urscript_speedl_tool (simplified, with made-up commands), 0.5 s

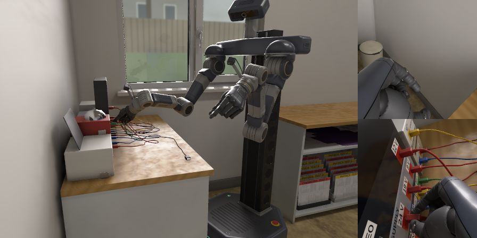R -344 312 1250, -79 59 -17, -8 17 98, 0, tips 11 38 122, 16 59 125, 7 45 63, -10 43 56, -22 42 51. L 116 179 824, -73 68 6, 9 1 100, 18, tips 15 -24 124, 15 -71 125, 6 -43 74, -10 -40 66, -21 -39 60. Base. Camera 1175, 0 23 97, 100 0 0

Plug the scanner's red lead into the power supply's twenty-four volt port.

right: speedl(in_tool([0.005, -0.002, 0.008, 0.04, 0.16, 0.04]), a=5)
right: rq_move(255)
right: set_thumb([-0.003, 0.003, -0.001])
right: set_index([0.001, -0.002, -0.002])
right: set_middle([0.000, 0.000, -0.002])
right: set_ring([0.000, 0.000, 0.000])
right: set_little([0.000, 0.000, 0.000])
left: speedl(in_tool([0.000, 0.000, 0.000, 0.00, 0.00, 0.00]), a=5)
left: rq_move(206)
left: set_thumb([0.000, 0.000, 0.000])
left: set_index([0.000, 0.000, 0.000])
left: set_middle([0.000, 0.000, 0.000])
left: set_ring([0.000, 0.000, 0.000])
left: set_little([0.000, 0.000, 0.000])
set_base([0.000, 0.000, 0.000])
